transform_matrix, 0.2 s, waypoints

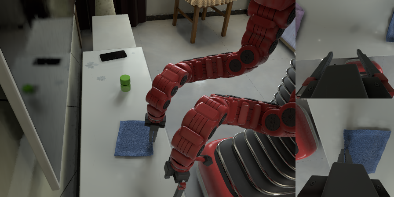R 530 -90 30, 7 -1 -100, 97 -24 7, 3. L 521 188 118, 14 1 -99, 3 -100 0, 80. Camera 677 596 914, -13 -72 -68, -99 17 1
right matrix: 0.236 0.969 0.071 0.530 0.972 -0.235 -0.014 -0.090 0.003 0.072 -0.997 0.030; gripper: 0.003
left matrix: 0.990 0.027 0.138 0.521 0.026 -1.000 0.007 0.188 0.138 -0.003 -0.990 0.118; gripper: 0.080

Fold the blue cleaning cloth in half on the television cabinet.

right matrix: 0.236 0.969 0.069 0.532 0.972 -0.236 -0.013 -0.090 0.004 0.070 -0.998 0.044; gripper: 0.004
left matrix: 0.990 0.026 0.139 0.521 0.026 -1.000 0.007 0.188 0.139 -0.003 -0.990 0.118
